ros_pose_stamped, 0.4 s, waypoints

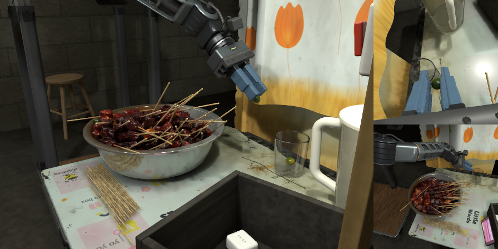R 938 95 203, 70 23 -68, 17 -97 -15, 18. Camera 1473 -416 393, -80 49 -35, 52 85 -1
pose: {position: {x: 0.9380, y: 0.0951, z: 0.2029}, orientation: {x: -0.916, y: -0.049, z: -0.386, w: 0.103}}
gripper: {position: 0.0185}

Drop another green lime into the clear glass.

pose: {position: {x: 0.9751, y: 0.1351, z: 0.1691}, orientation: {x: -0.896, y: -0.181, z: -0.372, w: 0.162}}
gripper: {position: 0.0165}
